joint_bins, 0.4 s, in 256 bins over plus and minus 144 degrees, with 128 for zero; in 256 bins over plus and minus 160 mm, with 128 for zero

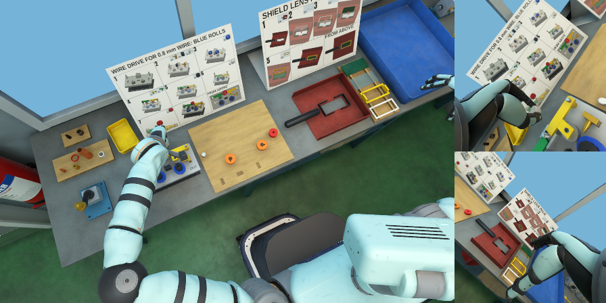R joints -18 97 77 118 147 -124 76, 320 -393 347, 0 0 -100, 100 0 0, 81, tips 13 -10 103, 18 89 104, 3 89 105. L joints 116 79 -114 96 107 -44 40, 590 298 150, 0 -1 -100, -97 22 0, 4, tips 13 -27 104, 13 -50 105, 6 -38 53. Torso joints 231. Base. Camera 243 240 966, 28 -13 -95, -42 -91 0

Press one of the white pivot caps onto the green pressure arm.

128 128 128 128 128 128 128 255 128 128 128 128 128 128 128 128 128 127 136 126 126 128 127 127 0 128 128 128 128 128 128 128 128 128 128 128 128 128
